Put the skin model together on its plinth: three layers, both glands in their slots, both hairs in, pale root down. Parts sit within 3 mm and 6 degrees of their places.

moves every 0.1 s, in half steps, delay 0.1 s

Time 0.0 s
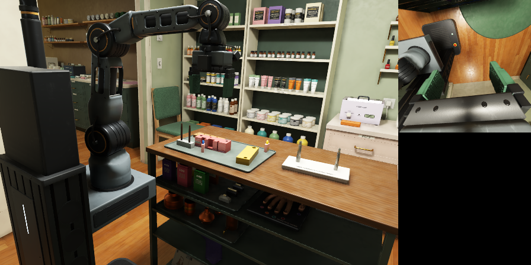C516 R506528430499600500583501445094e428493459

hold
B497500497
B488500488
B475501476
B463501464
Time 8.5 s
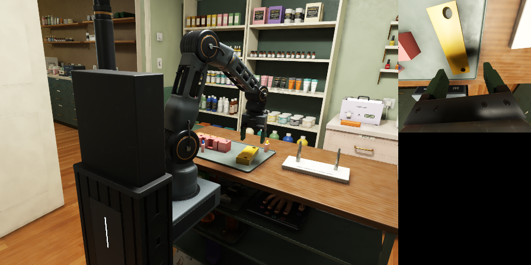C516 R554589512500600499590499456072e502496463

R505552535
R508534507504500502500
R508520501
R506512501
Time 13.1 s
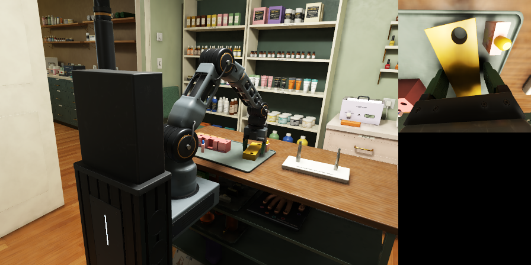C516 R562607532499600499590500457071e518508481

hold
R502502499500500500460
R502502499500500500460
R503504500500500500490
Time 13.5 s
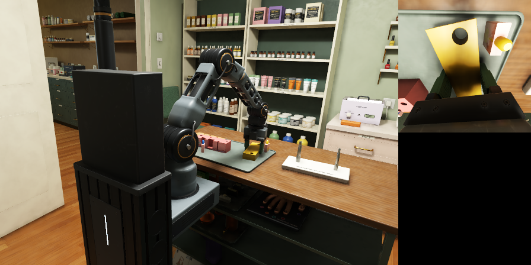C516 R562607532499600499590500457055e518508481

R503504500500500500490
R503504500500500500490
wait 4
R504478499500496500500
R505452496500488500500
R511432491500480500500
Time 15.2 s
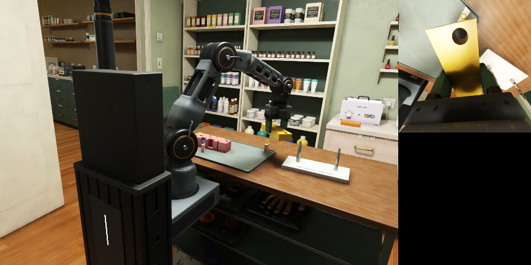C516 R584577515499600500595501531055e520504470

R587486439499436498500
R587488439499440498500
R585488440500444500500
R584490441500450500500
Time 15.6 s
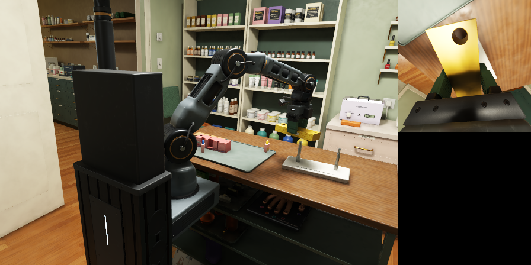C516 R602574502499600500572500569055e530510467

R579494445499458498500
R566506455499468498500
R551516467500478500500
R530520484500488500500
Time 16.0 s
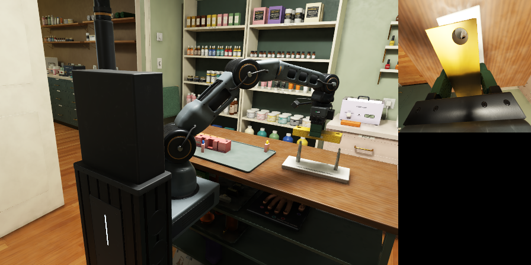C516 R615574492499600500553500585055e540518465

R513516494
R506510501
R505506503
R505506503
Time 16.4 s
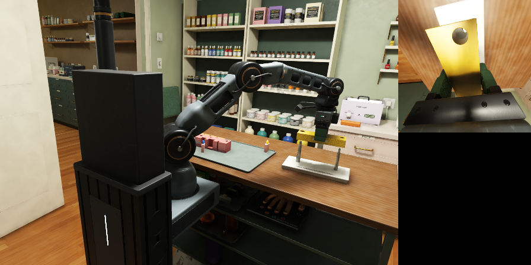C516 R617576491500600500551500586055e541519465

R505506503
hold
hold
hold
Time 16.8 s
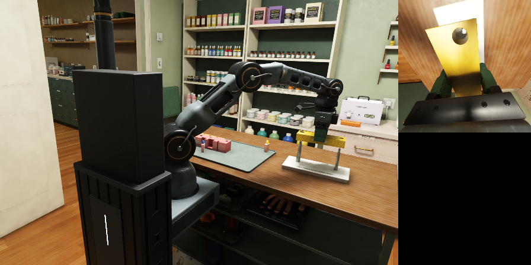C516 R616577492500600500552500586055e541519465

R506502498
R506502501
R507506505
R509512508498500501500
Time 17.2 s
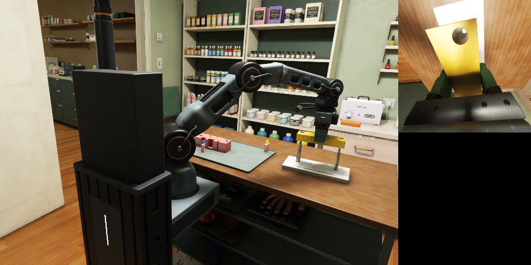C516 R616577491500600500552500586055e541519465

R509514505
R507512502
R506512501
R504516502
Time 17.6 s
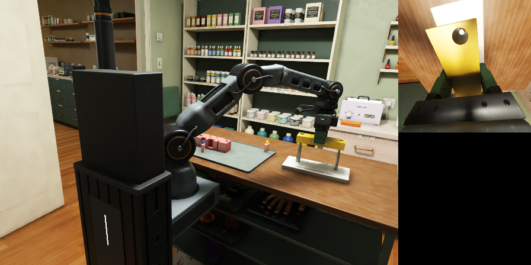C516 R617580492500600499552501586055e542520465

R506524501
R506532501
R506538501
R506540501
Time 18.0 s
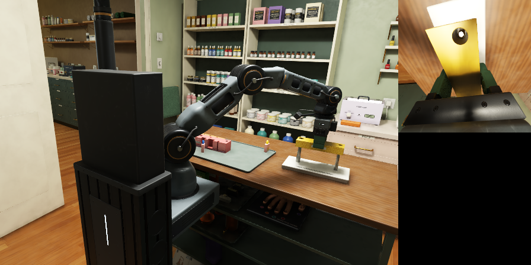C516 R617586492499600499552501586055e543521466

R504542502
R506546501
R506546501
R506542501
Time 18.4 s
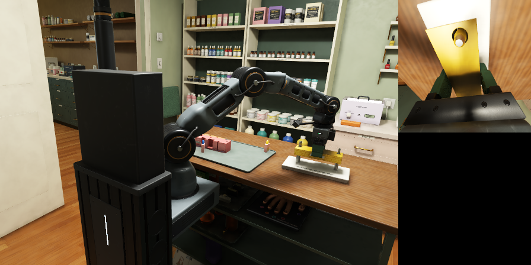C516 R617595492499600499552501586055e544523466

R504538502
R506534501
R506526501
R506520501
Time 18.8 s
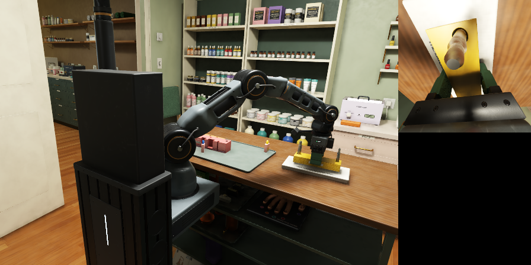C516 R617602492499600499552501586055e546525467

hold
hold
R504506499500500500513
hold
hold
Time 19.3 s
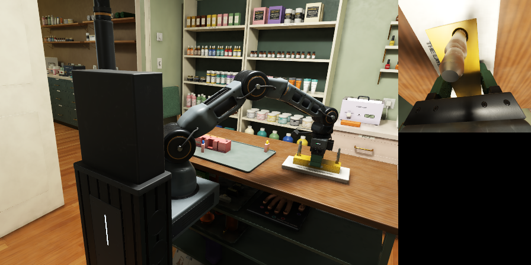C516 R617603492500600500552500586055e546525467

hold
hold
hold
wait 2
R495472507
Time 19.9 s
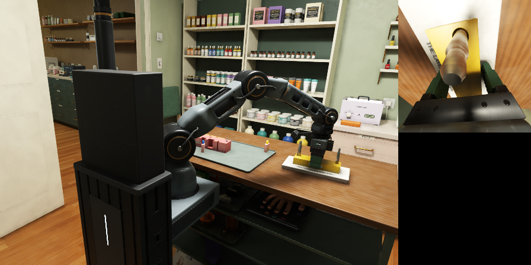C516 R617603492500600500552501586068e546525467

R480446513
R450450530
R422476544
R408490555
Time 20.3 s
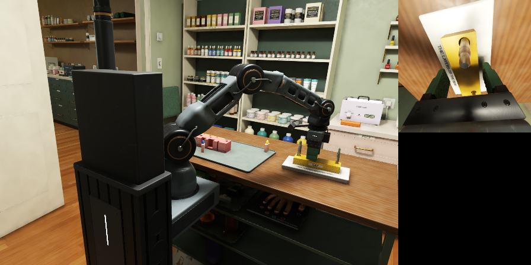C516 R609595496500600500552500586068e537516468

R405494558
R407496556
R406496555
R406496552
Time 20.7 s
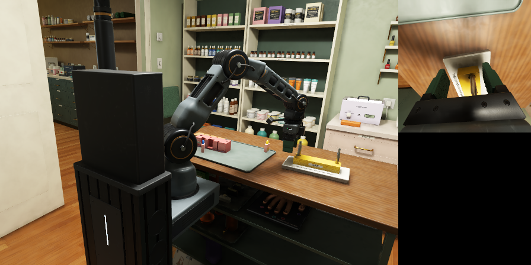C516 R590593506500600499552501586068e527508470

R404496553
R404496556
R404496556501500502500
R404496553
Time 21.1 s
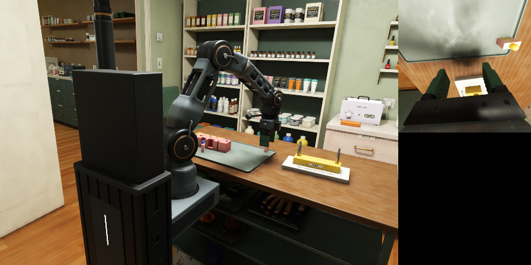C516 R569591518500600499552501586068e514502471

R404496553
R406496555
R404496556
R404494556501502502500
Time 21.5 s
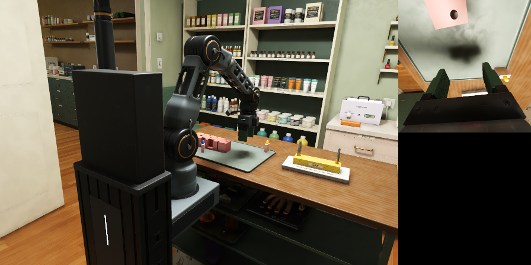C516 R546590530500600499552500586068e502498471

R404494556
R404498553
R412502550
R428512542
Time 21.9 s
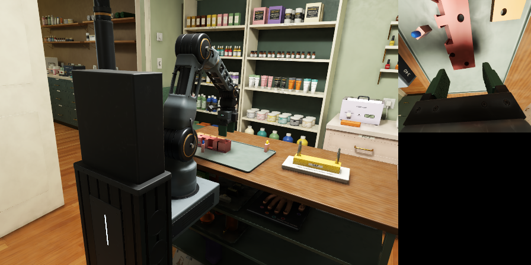C516 R527589540501600499552500585068e497497472

R448522531
R474522518
R493518508
R504512502
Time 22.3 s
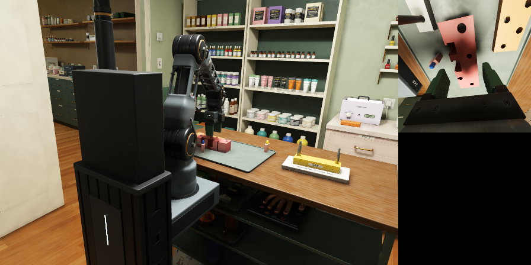C516 R515592547501600499552500585068e495498476

R504508499
hold
hold
R504514499
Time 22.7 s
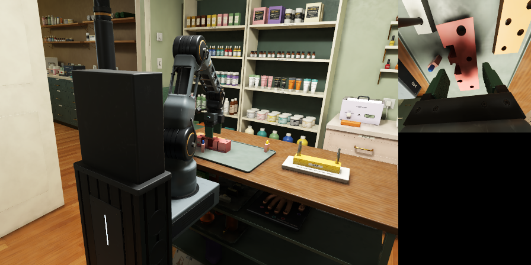C516 R515593547500600500552500585068e495498476

R505526496500500503500
R505532496
R504530499
R503528500
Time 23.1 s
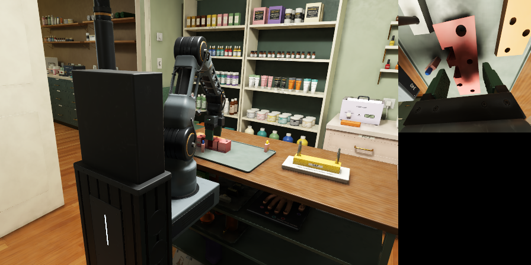C516 R516598546499600499552501585068e496499479

R502528499
R503524498
R504516499
R504510499
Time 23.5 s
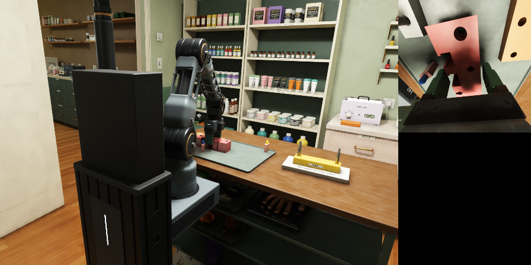C516 R516603546499600500552501585068e497500481

hold
hold
R503502500500500500460
R503502500500500500460
R502502499500500500460
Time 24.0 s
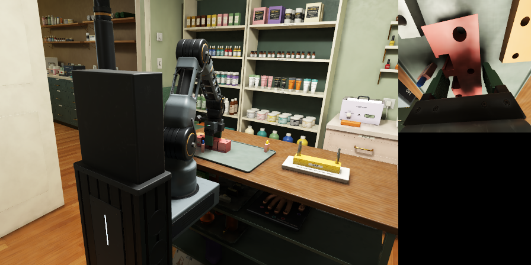C516 R516603546499600500553501585068e497501481

hold
hold
R504502499498500501460
R504502499498500501490
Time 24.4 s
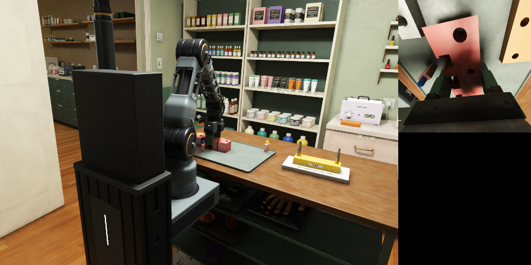C516 R515603546499600500553501585056e497501481

R504502499500500500490
R504504499500500500490
hold
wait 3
R512480493
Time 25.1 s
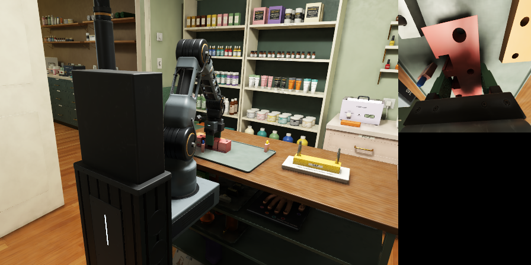C516 R516603546499600499553501585056e497501481

R527460486
R547452475
R565458466
R580464456
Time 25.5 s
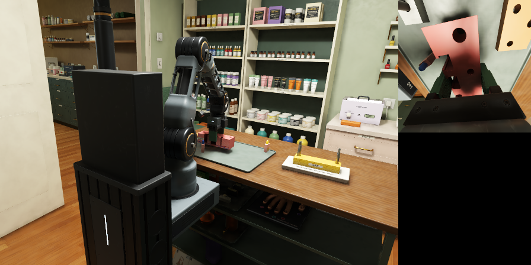C516 R520597544499600499553501585056e497499477

R589466452
R595466450
R597466448
R597466448
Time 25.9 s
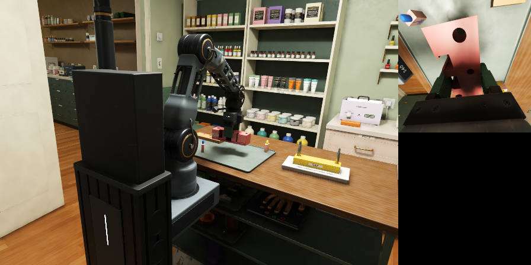C516 R541588533499600500553501585056e502497470

R598466450502498499500
R598468450
R597468448499500498500
R595466450
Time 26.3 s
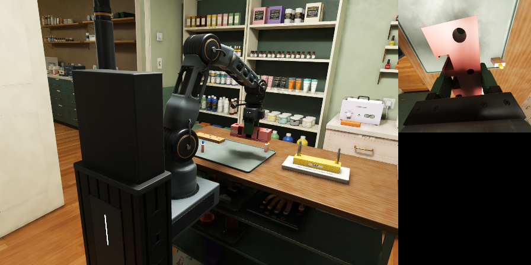C516 R558581524499600501552500586056e506498468

R595466450
R598466450
R598466450
R595466450
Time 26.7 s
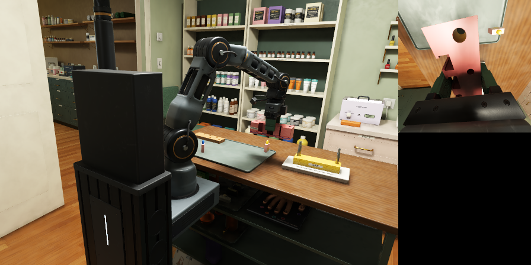C516 R580572512499600500552500585056e517502467

R595468450
R597472451
R598476450
R597488451502500499500
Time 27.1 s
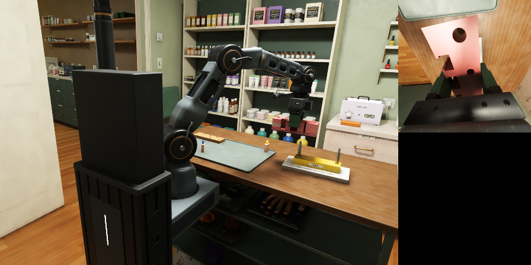C516 R600566501499600500552500585056e530509466

R592504455
R571526467
R546542481
R523536494
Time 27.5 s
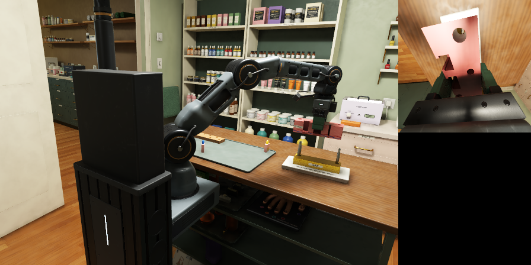C516 R616568492499600501552500585056e541519465

R511522501
R504510505
R504506505
R504506505
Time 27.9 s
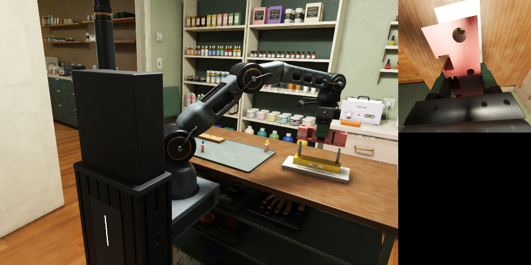C516 R617573492500600501552499585056e541519465

hold
hold
hold
hold
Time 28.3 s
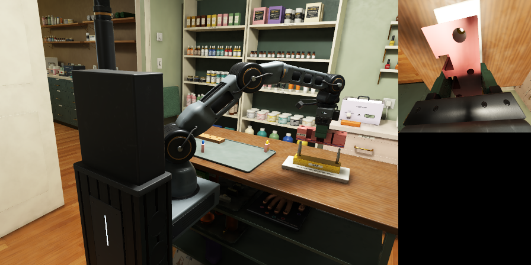C516 R617573492500600501552499585056e541519465

R507502499
hold
R509510498498498501500
R510516500
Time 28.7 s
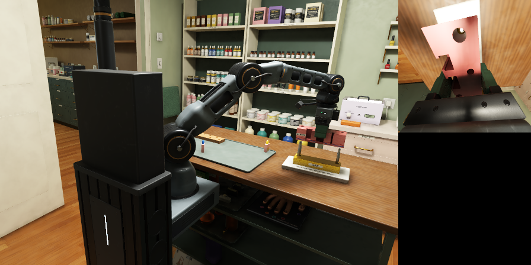C516 R617573492500600501552499586056e541519465

R507522502
R504526502
R504532502
R507538502
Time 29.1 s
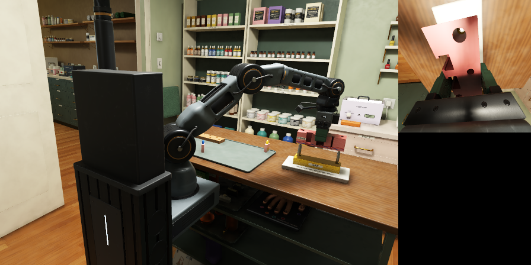C516 R617578492500600500551500586056e542520465

R506544501
R506546501
R506544501
R506540501
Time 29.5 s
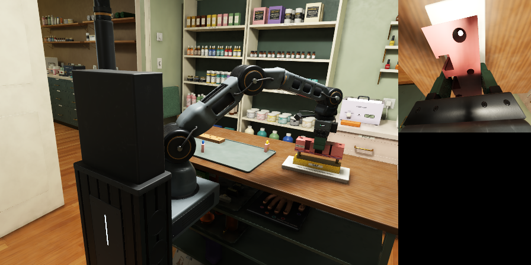C516 R617587492499600500551500586056e543522466

R506530501
R506520501
R506510501
hold
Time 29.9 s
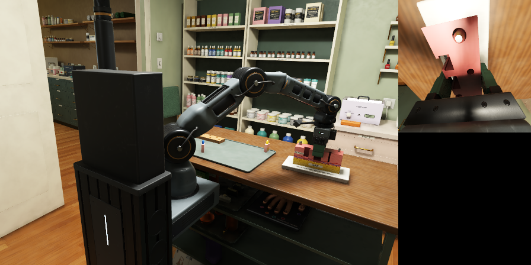C516 R617592492499600500551500586056e544523466

hold
R506506501
R506506501500500500513
hold
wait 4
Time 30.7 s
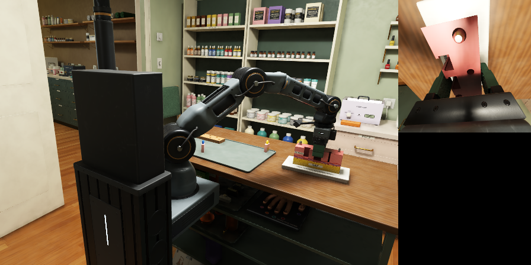C516 R618593492499600500551500586068e544523466

hold
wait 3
R507500502
hold
hold
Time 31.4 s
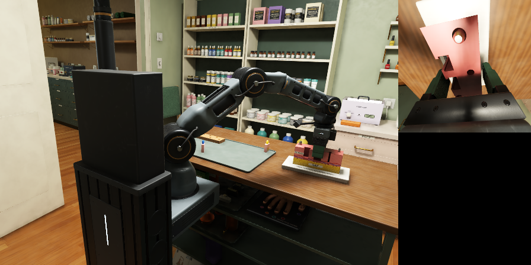C516 R618593492500600500551500586069e544523466

R504504502
hold
R504498502
R504468502500498500500
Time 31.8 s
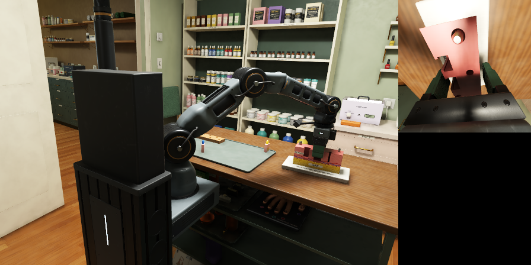C516 R618593492500600500551500586069e544523466

R500438510500494500494
R479436537500486500500
R455458566500478500478
R441482583500470500500
